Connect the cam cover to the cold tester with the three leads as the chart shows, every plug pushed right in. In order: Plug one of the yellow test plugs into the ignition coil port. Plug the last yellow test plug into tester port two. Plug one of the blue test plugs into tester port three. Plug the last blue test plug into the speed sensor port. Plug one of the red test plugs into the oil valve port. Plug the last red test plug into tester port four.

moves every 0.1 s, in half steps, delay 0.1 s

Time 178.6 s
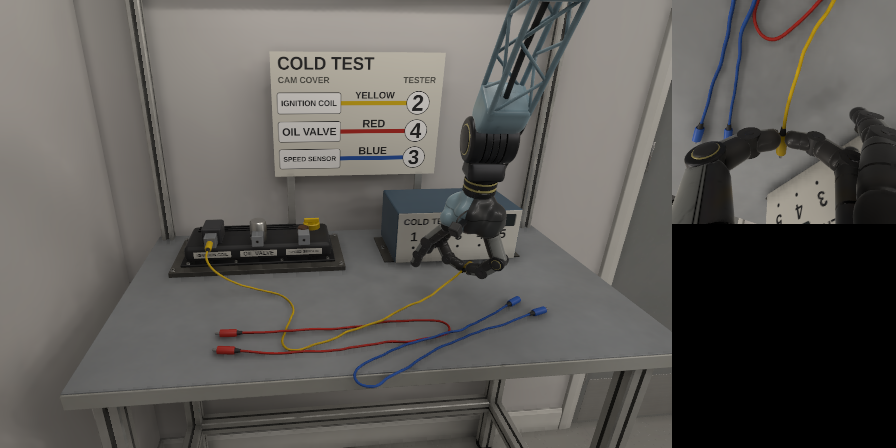C523 R566611451497599514417490555004t500484657i530594676m500511659r470599675e576453368

R491498541508440512500
R493502541508440514500
R493506543506440515500
R494514546506440515500
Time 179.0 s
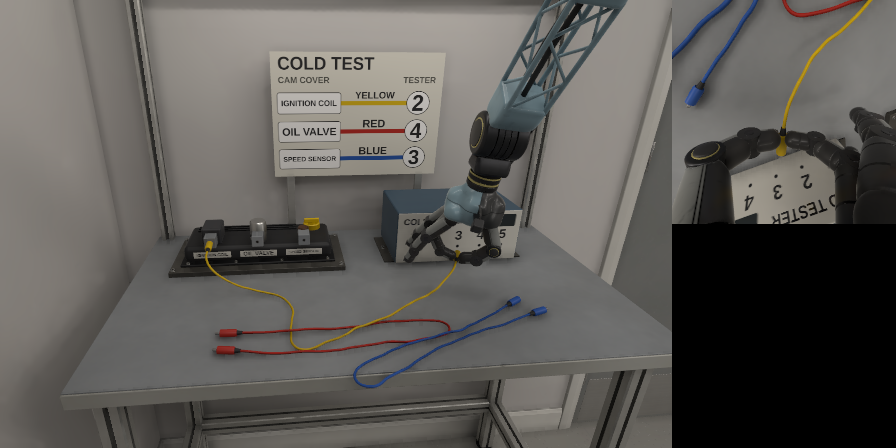C523 R564611460483597515403481515004t500484657i530594676m500511659r470598675e595458375

R494522546504446515500
R493530539502454513500e568566542
R497528528502468511500e543554534
R497522518501482506500e525536522
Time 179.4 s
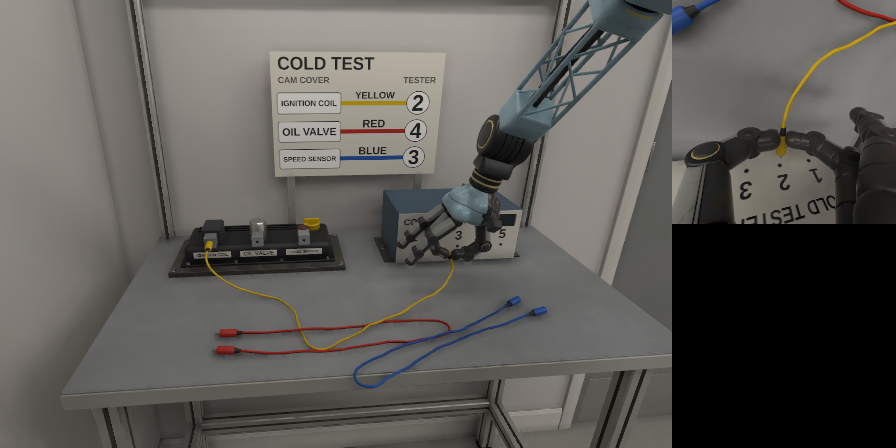C523 R562615468471595508406473479004t500484657i530594676m500511659r470598675e608470383

R499512508
hold
R500502500502500502500
hold
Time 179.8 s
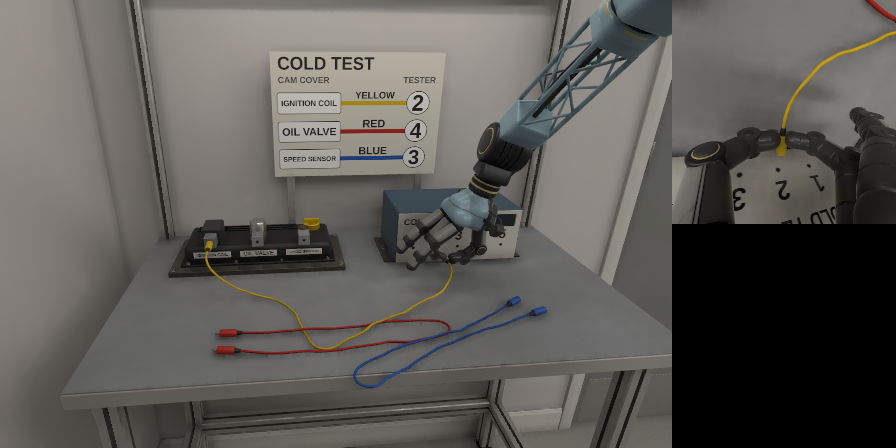C523 R562618470469595506408471474004t500484657i530594676m500511659r470598675e610472385

R500500500
hold
hold
hold
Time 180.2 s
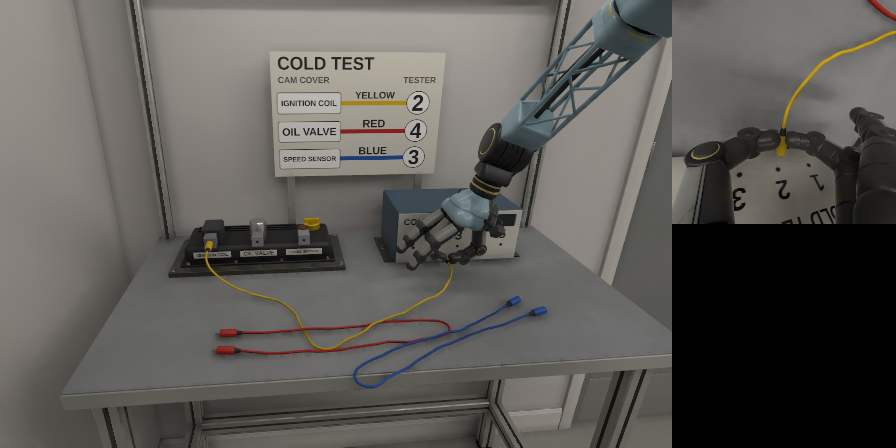C523 R562618470468594507408471474004t500484657i530594676m500511659r470598675e610473385

R500500500
R499500504
R499500508500498498500
R498502512
R496502513
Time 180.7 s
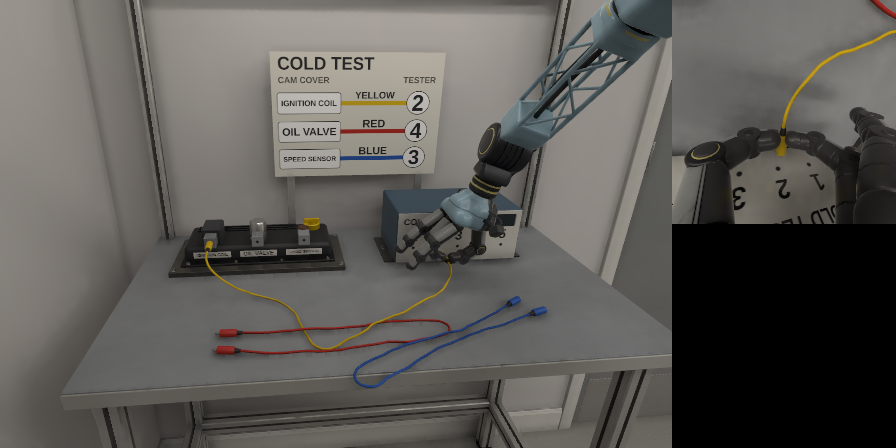C523 R562618471469595507408471473004t500484657i530594676m500511659r470598675e610473385

R498500512500498500500
R498500512
R498500512502498500500
R498500512
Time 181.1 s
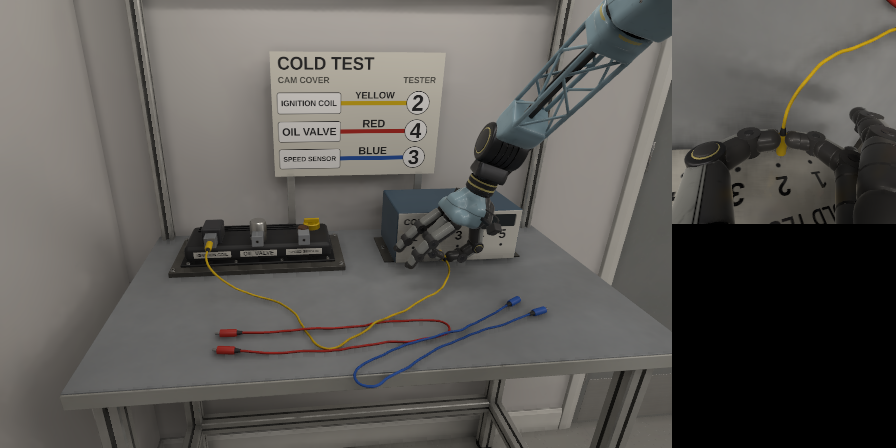C523 R561618473469595506408471472004t500484657i530594676m500511659r470598675e609475387

R498500512
R498500512
R498500512
R500500512
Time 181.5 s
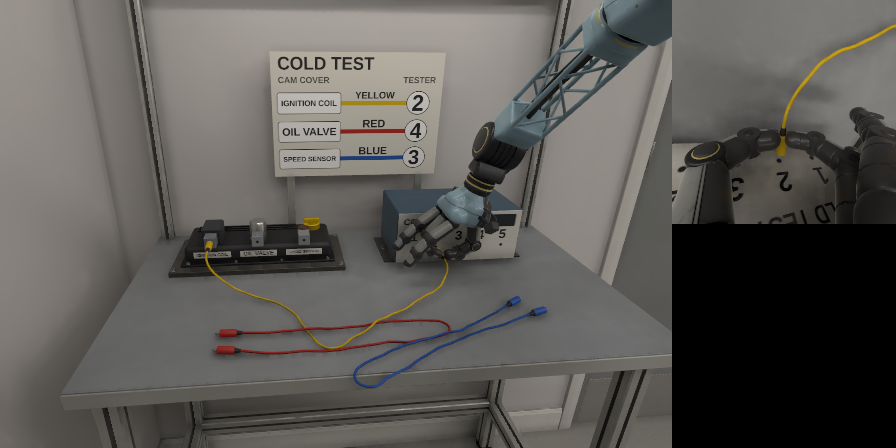C523 R561618476468595507408471472004t500484657i530594676m500511659r470598675e609477388

R500500512
R500500500
hold
hold
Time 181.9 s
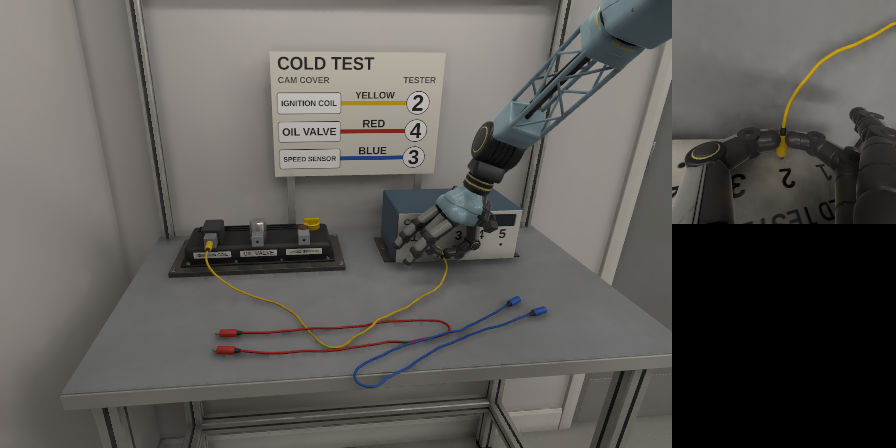C523 R561618477468595507408472472004t500484657i530594676m500511659r470598675e609477388

R498500500
hold
hold
R497500504
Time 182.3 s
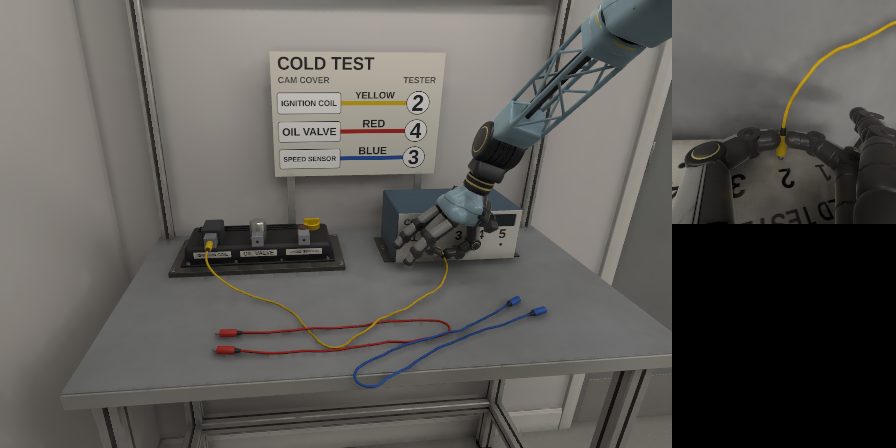C523 R561618477468595507408472472004t500484657i530594676m500511659r470598675e609477388

R497500506
R497500508
R497498508
R493496507
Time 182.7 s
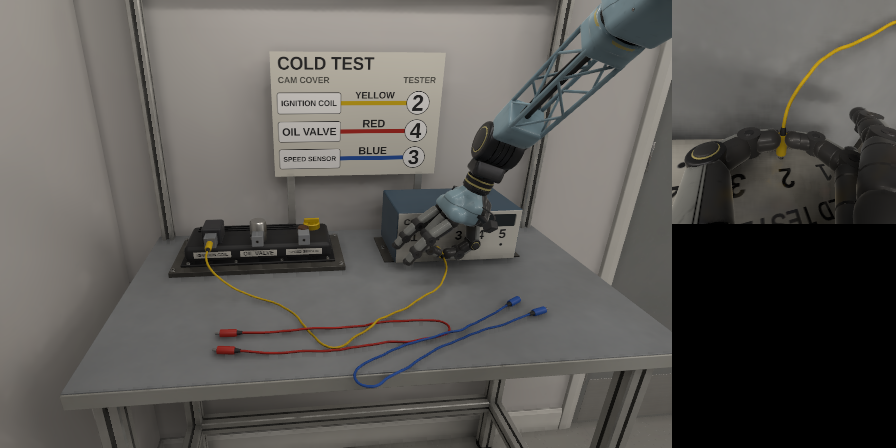C523 R561618477468595507408471472004t500484657i530594676m500511659r470598675e609477388

R491494507
R489492506
R488492508
hold
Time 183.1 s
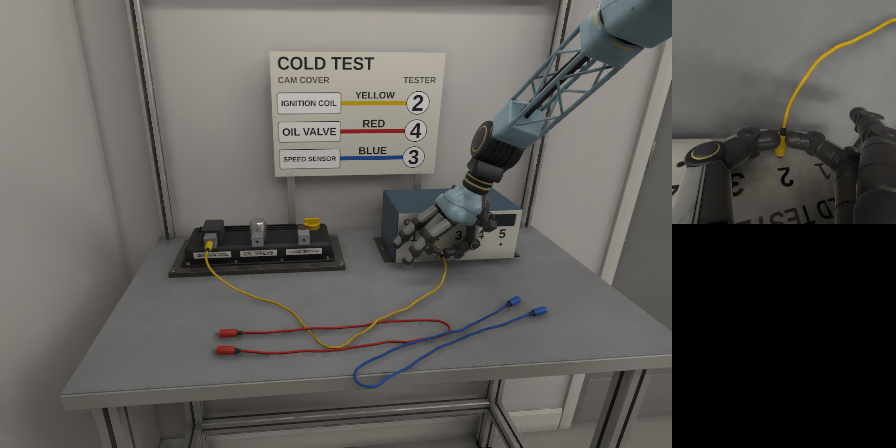C523 R560618477468595507408471473004t500483658i530594676m500511659r470598675e608477388

R490496510t500518488m500474482r500499500
R492496513
R491496515
R493494517m500473480r500498501
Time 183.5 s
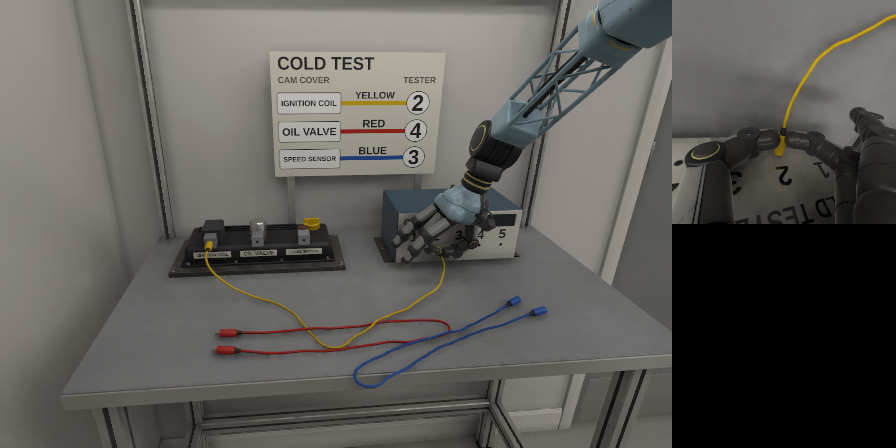C523 R560618477468595507408471473004t500483658i530594676m500511660r470597675e608478388

R493494519
R493494519
hold
R492496513
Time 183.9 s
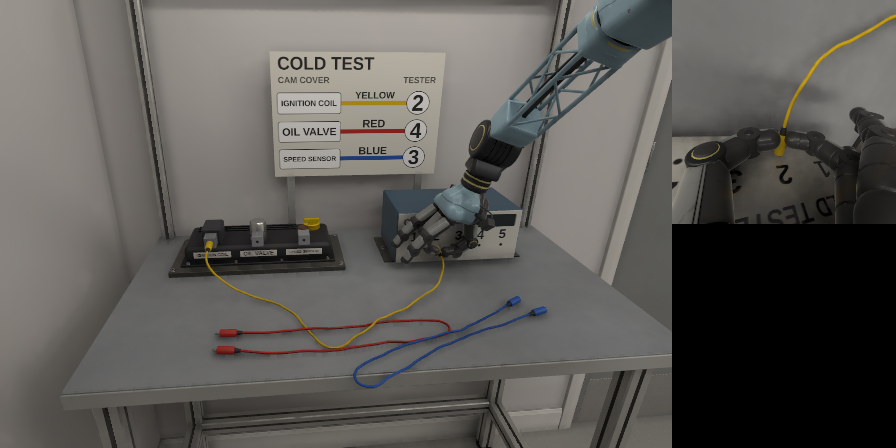C523 R560618479468595507408471473004t500483658i530594676m500511659r470595676e608478389

hold
Rt500514492m500479486r500499500
R495496507t500505497m500492496r500499500
R497498504t500499500m500499500r500501500
Rm500501500r500501500
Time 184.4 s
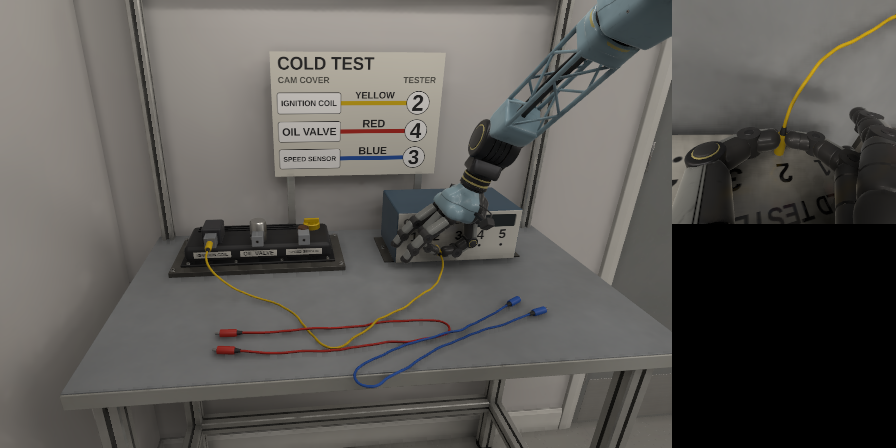C523 R560617478468595507408471473005t500483658i530594676m500511660r470594677e608478388

R500498502t500499500
R500496498t500499500m500501500
R503492494500498500500t500497500m500503500
R505486493t500493500i500510495m500508500r500509495
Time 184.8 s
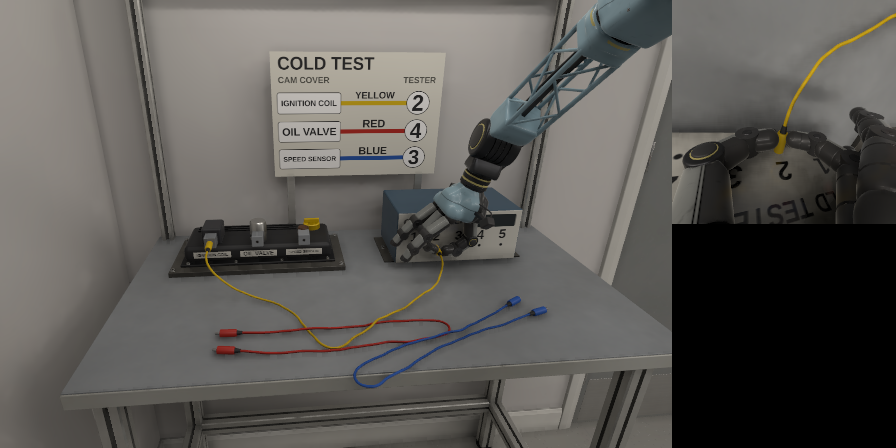C523 R560617479468595507408471472008t500481658i530594676m500513660r470596676e608477388

R506482489t500492500i500517491m500509500r500516491
R507478485t500495500i500517491r500521487
R506474479500504498500t500499500i500516490r500519487
R513466462499516496500i500515489r500513490
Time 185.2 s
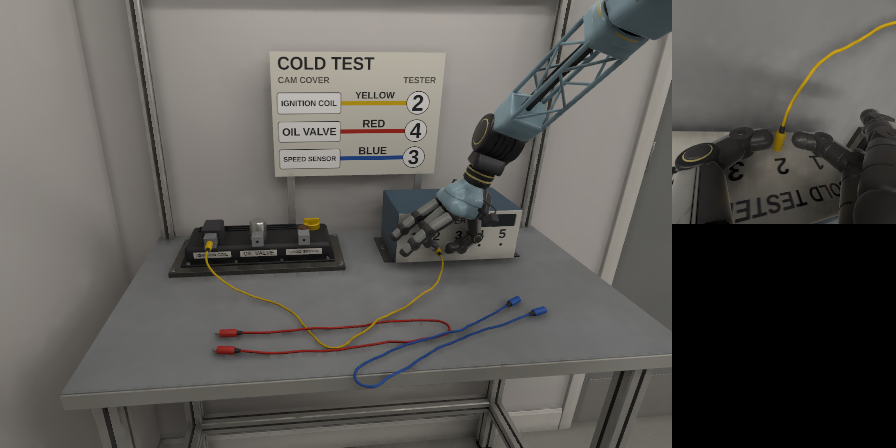C523 R561612475469595508408472472024t500474658i530612667m500521660r470615665e609472385

R522458445499530494500i500512491r500509493
R536458433499542492500
R547470429498550489500i500503497r500503497
R551484430494554487500i500501499
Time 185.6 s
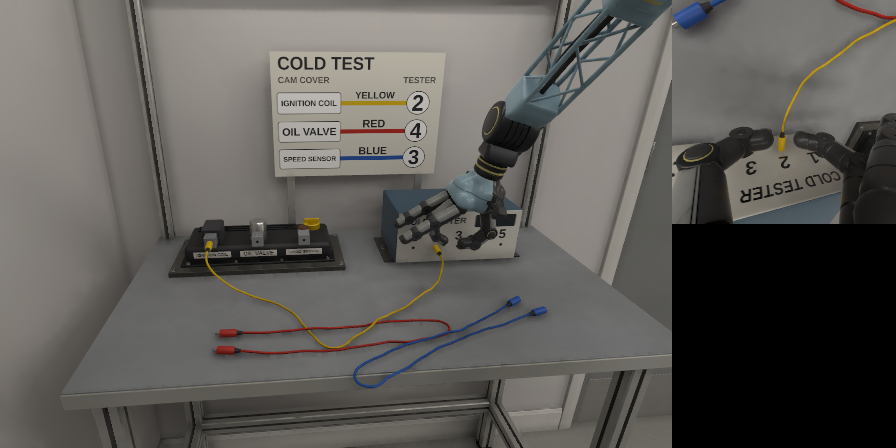C523 R568605463477596515403477498023t500475658i530623659m500522660r470624658e604456373

R554494434492558486500i500502498
R555500440492558488500i500504496
R556506443492558488500
R556512445490556488500
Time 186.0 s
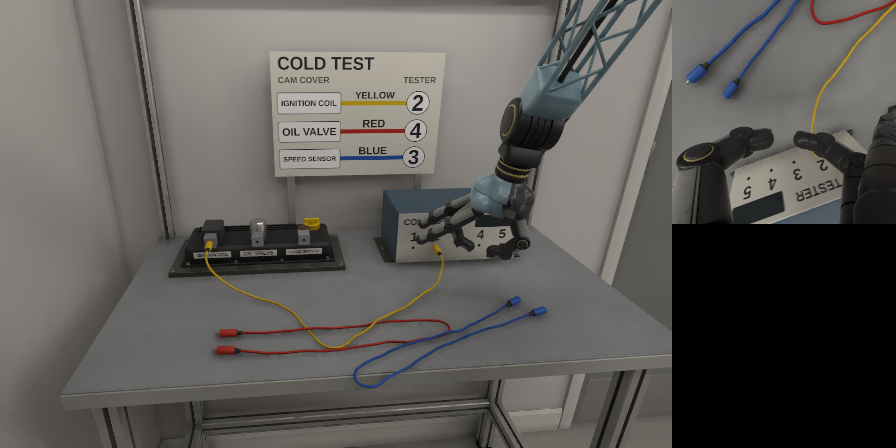C523 R578604452489598517407483534023t500475658i530622659m500522660r470624657e593448365

R556514445490556490500i500504496
R560522443490556490500
R562530444489554492500e451506502
R555542451489546494500
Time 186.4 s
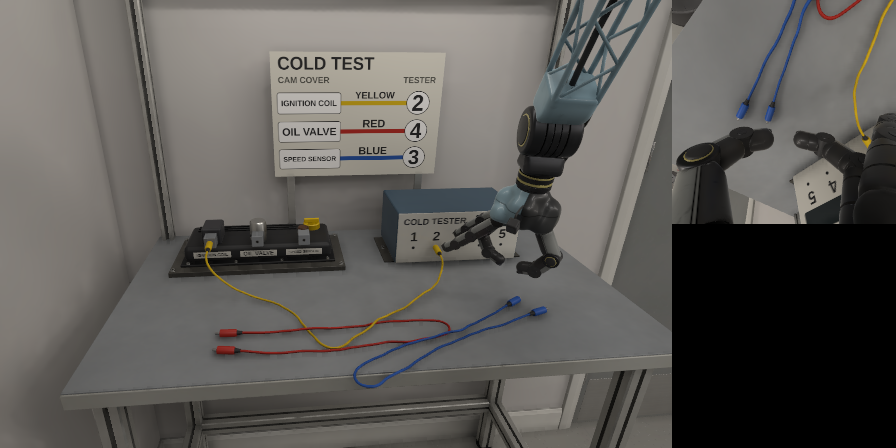C523 R592609438501599511431493572023t500475658i530622660m500522660r470624657e583446363

R543552463491536494500
R528550476492522497500
R510536491
R502516498
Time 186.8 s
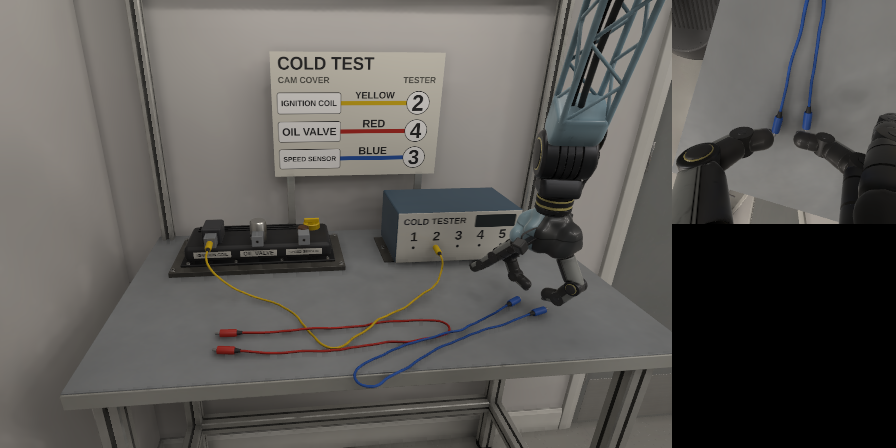C523 R598617433505600506445498583023t500475658i530622660m500522660r470624657e581451368

R500506500500500498500
hold
hold
R501500494
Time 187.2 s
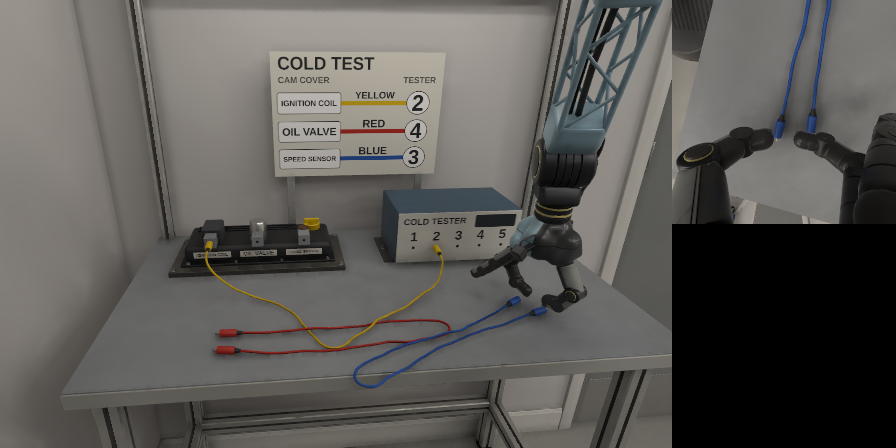C523 R598619433506600506445498583023t500475658i530622660m500522660r470624657e580452368

R502502490
R500512486500502502500
R500524486
R502532488
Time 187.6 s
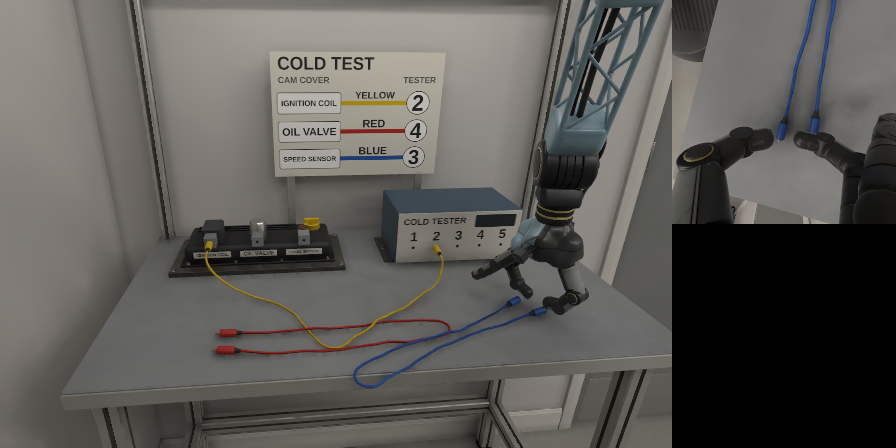C523 R598620431505600506445498584023t500475658i530622660m500522660r470624657e581452369

R503532494
R500524498
R500516500
hold
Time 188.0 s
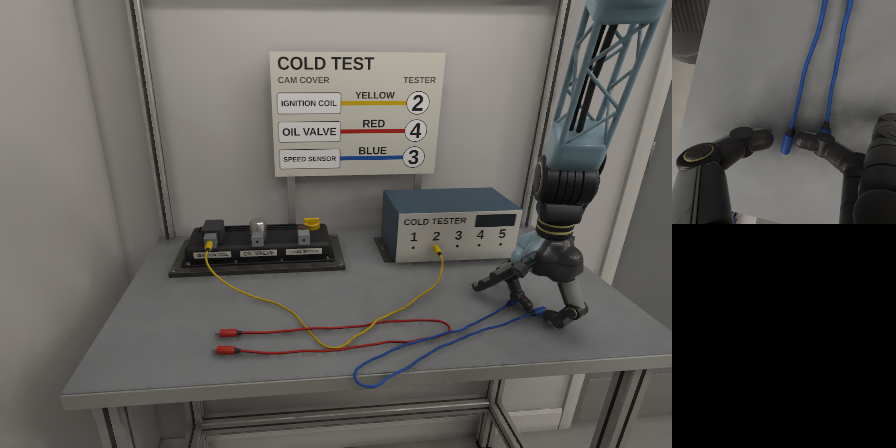C523 R599626430505600506446498584023t500475658i530622660m500522660r470624657e582455372

R500508498
hold
hold
Rm500502501
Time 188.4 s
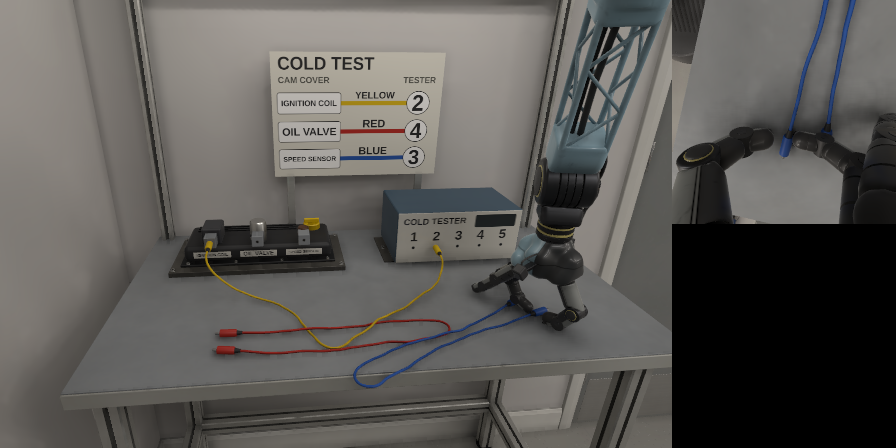C523 R599626430504600507445497584022t500475658i530622660m500521659r470624657e583455372

Rm500502502
hold
hold
Ri500503497
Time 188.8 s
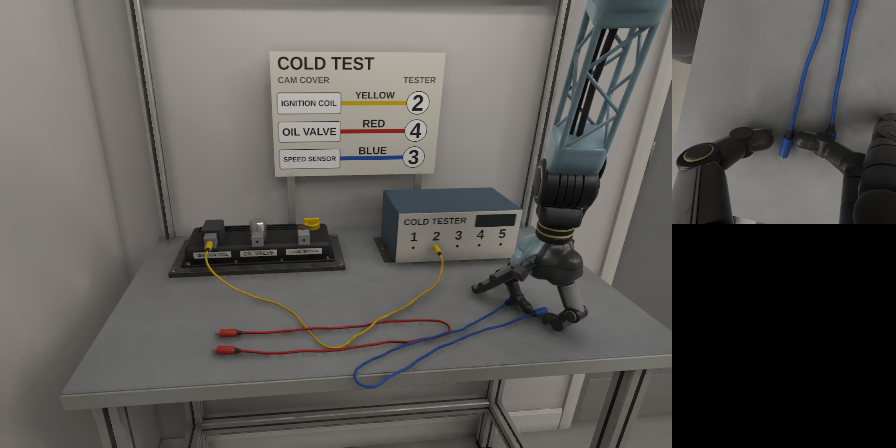C523 R599627430505600506446498584023t500476658i530622660m500522660r470624657e582456372

Rt500504500m500496500
Rt500505500m500495500
Rm500495500
Rt500504501m500495500
Rm500495500
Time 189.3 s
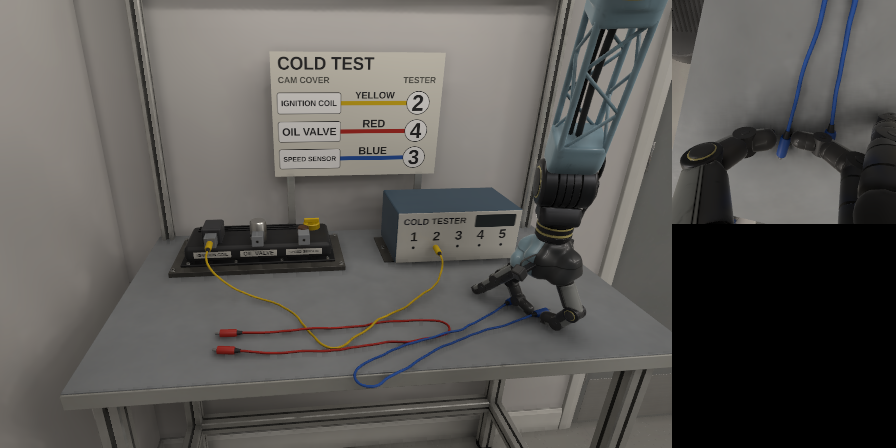C523 R599627430505600506445498584014t500480657i530621660m500517660r470624657e582456372

Rt500503500m500495500
Rt500503500m500495500
Rt500502498i500503497m500494497r500499501
Rt500509495i500500499m500484490r500495505
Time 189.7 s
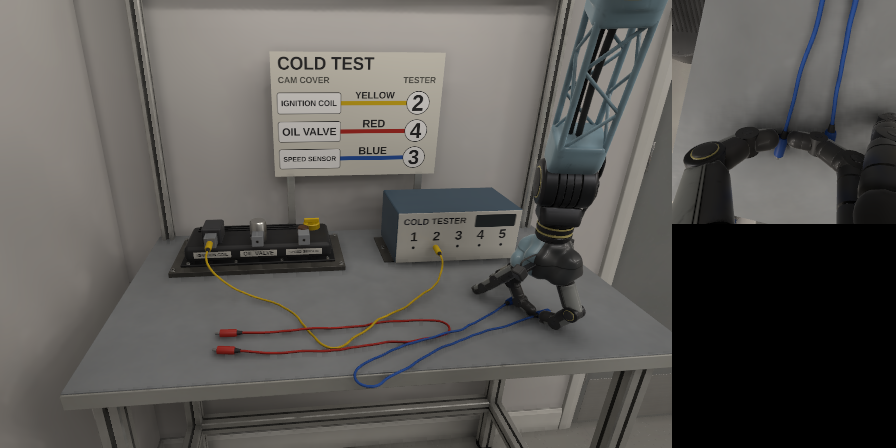C523 R599627430505600506445498584008t500482658i530621660m500514661r470624657e582456372

Rt500515490i500496503m500475482r500493506
R500500500t500513493i500493505m500480487r500493506
R500496500t500512493i500492506m500482489r500492506
R500490498t500513492i500493505m500479486r500492506
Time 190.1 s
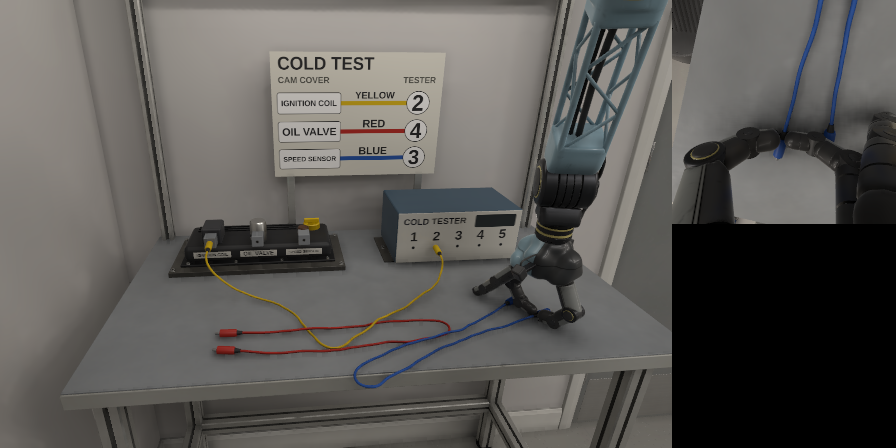C523 R598626430504600506445497584005t500483657i530616664m500511659r470618663e583455372

R500484498t500515491i500494504m500477484r500492506
R502476498t500516490m500475483r500492505
R500470500498500498500t500516491m500475484r500492505
R500470500t500513493i500501499m500480488r500492505
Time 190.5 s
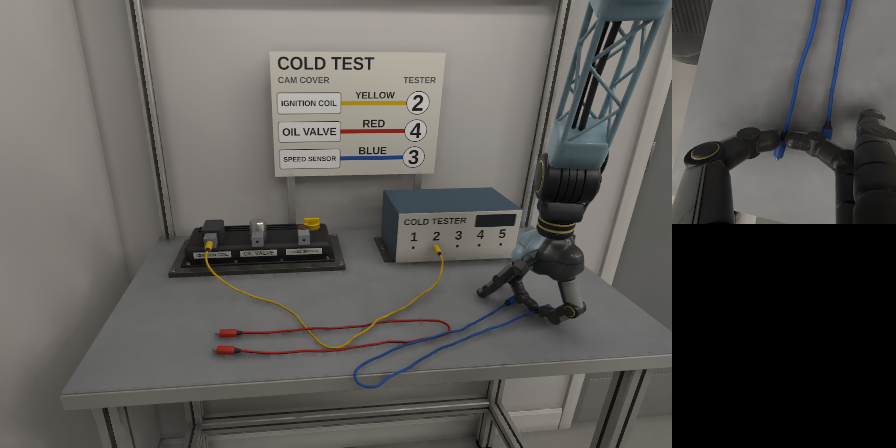C523 R599622430505600506446497584004t500484657i530603673m500511659r470607670e582452369

R498476500t500510495i500501499m500485492r500492505
R502486500t500508496i500503498m500487493r500492504
Ri500506497r500496502
R500498500
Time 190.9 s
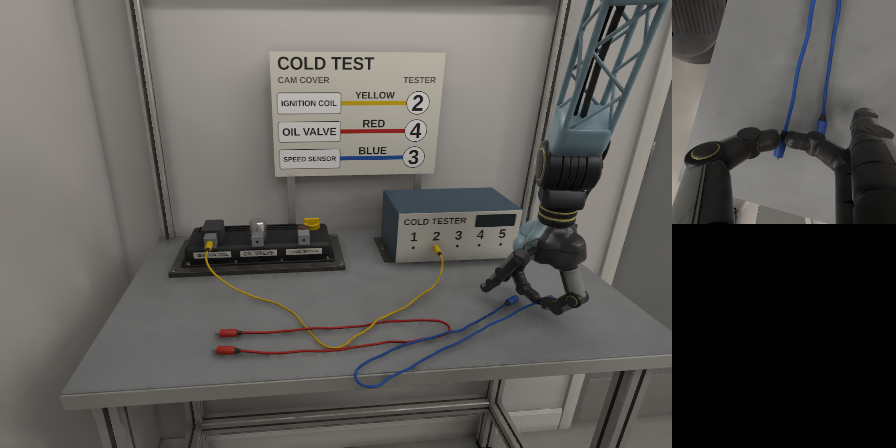C523 R599619430505600506445498584004t500483657i530600675m500511659r470599675e581450367

Ri500506496r500498501
hold
Ri500499500r500499500
R500492502500498500500i500497501r500499500
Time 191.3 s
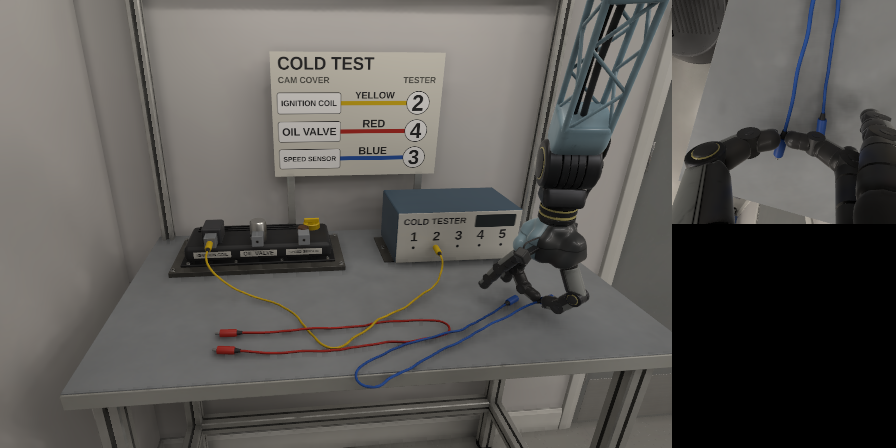C523 R599618430505600506446498584004t500483657i530606671m500511659r470597676e581450367

R497478504500496500500i500496502
R489462516504484503500i500495503r500498501
R476456534506470503500i500494503
R465460553509454506500t500509495i500496502m500486493
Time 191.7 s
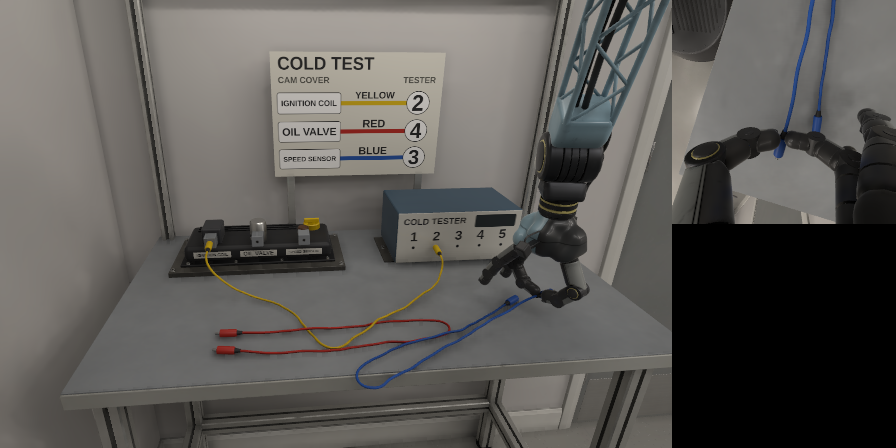C523 R597613432504600508439496579004t500483657i530601674m500511659r470596676e583447363

R455470563509444506500t500511493m500483490r500499500
R456480570511438508500t500513492i500498501m500480488
R458490568510434512500t500515491m500478486
R460496566510434514500t500517490m500476484
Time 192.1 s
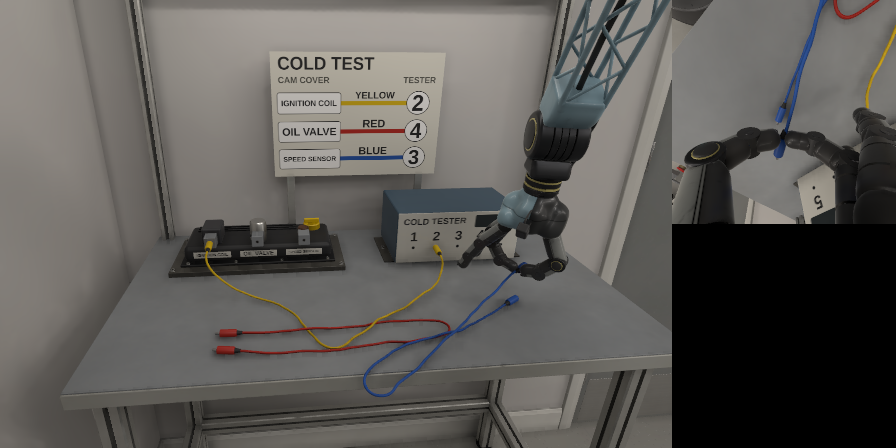C523 R588608445495599514413489549004t500483657i530598675m500511659r470594677e594448365

R460500566508434515500t500518488m500473481e583538535
R458506570507434515500i500499500
R459516574506436515500
R467528574504442515500i500499500
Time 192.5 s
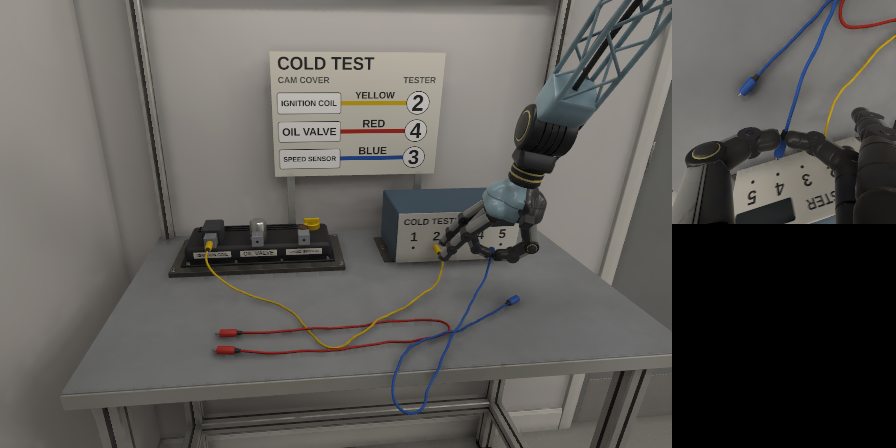C523 R579608459480597512402479504004t500484657i530596676m500511660r470594676e609458374

R474540569502450514500
R481544552502464511500
R490536533503482507500
R493520515501494504500
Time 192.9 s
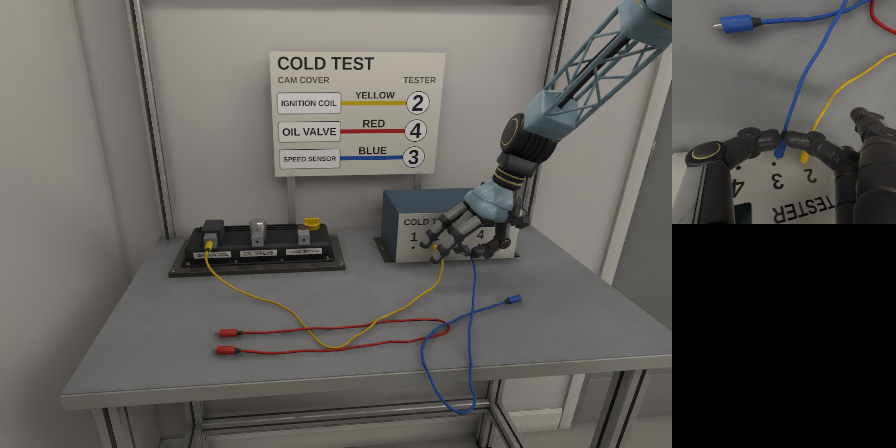C523 R574616471470595505408472473004t500484657i530595676m500511660r470594676e617473384

R499508506
R500504502t500514491i500497501m500477485r500498501
R500502500502500500500t500511493i500494502m500482489r500494502
Rt500508495m500487493r500495502
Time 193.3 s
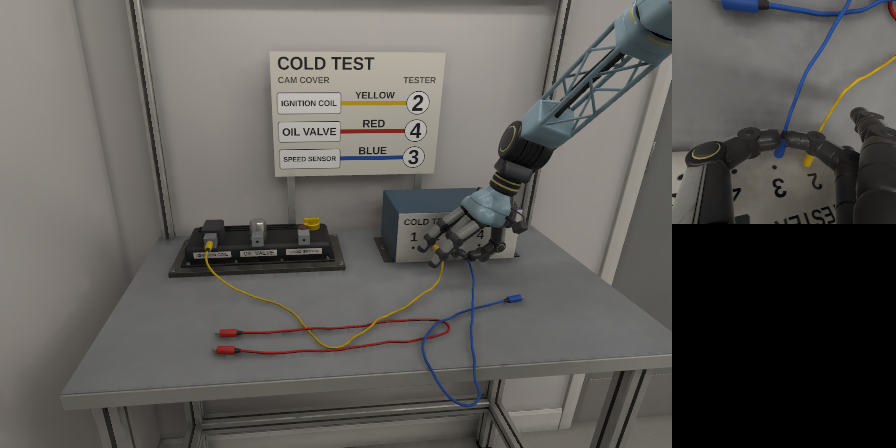C523 R574618473468595505409471472004t500484657i530594676m500511660r470594677e618475385

Ri500498501r500499501
Ri500502500r500502499
hold
Ri500503499r500503499
hold
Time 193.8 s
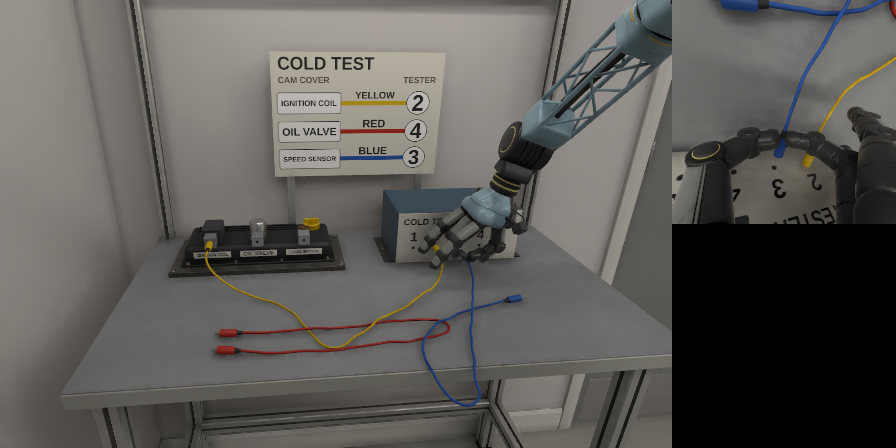C523 R574618473468595505409471472004t500484658i530593677m500511660r470594677e618475385

hold
R500498502
R499498506
R498500510
R498500512
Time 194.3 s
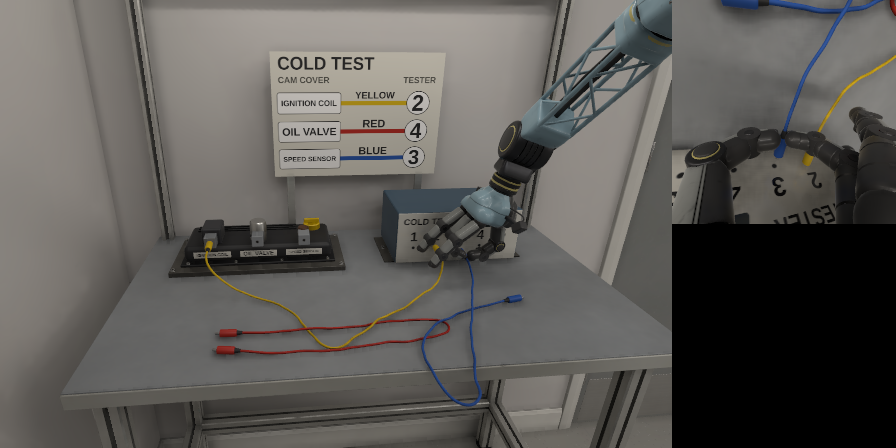C523 R574617474468595505409471472004t500484658i530594677m500511660r470594677e618476385

R498500512
R500500512
R500500510
R498500510
